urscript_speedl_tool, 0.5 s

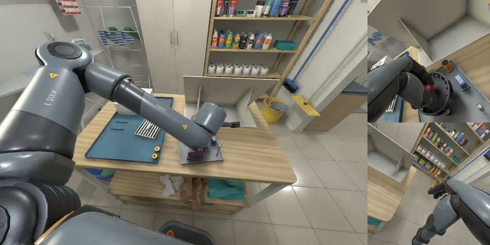R 488 140 133, 0 100 1, 25 -1 97, 96, tips 17 -13 122, 29 106 123, 6 107 125, -18 107 121. L 76 425 350, 0 100 -1, 13 -1 -99, 16, tips 17 -30 123, 25 -61 124, 6 -64 124, -13 -40 63. Base. Head 15 45. Camera 512, 0 71 70, 100 0 0

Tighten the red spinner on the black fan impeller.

speedl(in_tool([0.000, 0.000, 0.000, 0.00, 0.00, 0.00]), a=5) # right
rq_move(0) # right
set_thumb([0.000, 0.000, 0.000]) # right
set_index([0.000, 0.000, 0.000]) # right
set_middle([0.000, 0.000, 0.000]) # right
set_ring([0.000, 0.000, 0.000]) # right
speedl(in_tool([0.000, 0.005, 0.000, 0.00, 0.00, 1.96]), a=5) # left
rq_move(254) # left
set_thumb([-0.002, 0.007, 0.004]) # left
set_index([0.000, -0.004, 0.002]) # left
set_middle([0.000, -0.002, 0.004]) # left
set_ring([0.000, 0.001, -0.007]) # left
set_base([0.000, 0.000, 0.000])
set_head([0.00, 0.00])
